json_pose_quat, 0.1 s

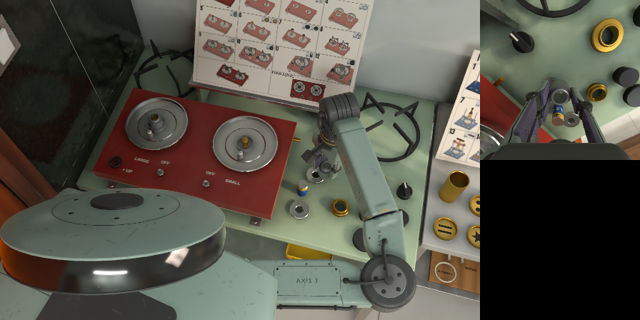R 643 -146 827, 0 0 -100, -50 -86 0, 36. Base. Camera 32 -237 1918, 43 24 -87, 41 -91 -5
{"arm": {"position": [0.643, -0.146, 0.827], "rotation": [0.000, -0.966, 0.260, -0.001], "gripper": 0.036}, "base": [0.000, 0.000, 0.000]}

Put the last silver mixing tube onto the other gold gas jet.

{"arm": {"position": [0.639, -0.100, 0.849], "rotation": [0.001, -0.964, 0.264, 0.000], "gripper": 0.000}}
